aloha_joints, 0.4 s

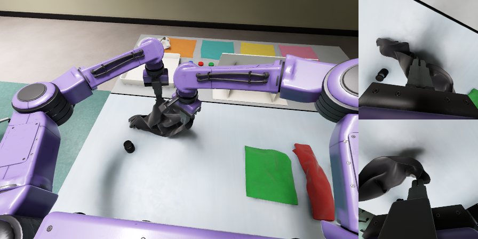R joints 112 9 63 88 -42 -82 130, 484 20 177, 0 0 -100, -61 -80 0, 2. L joints 90 28 90 71 -56 -108 -92, 605 146 177, 1 0 -100, 18 -98 0, 3. Torso joints 717. Base. Head 6 54. Camera 122 7 683, 58 6 -81, 10 -100 0
[1.562, 0.482, 1.564, 1.240, -0.976, -1.886, -1.597, 0.03, 1.962, 0.163, 1.102, 1.534, -0.734, -1.435, 2.265, 0.02, 0.717, 0.000, 0.000, 0.000, 0.100, 0.950]

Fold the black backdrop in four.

[1.752, 0.596, 1.553, 1.487, -0.736, -2.062, -1.394, 0.01, 2.116, 0.315, 1.182, 1.638, -0.575, -1.628, 2.168, 0.02, 0.717, 0.000, 0.000, 0.000, 0.100, 0.951]
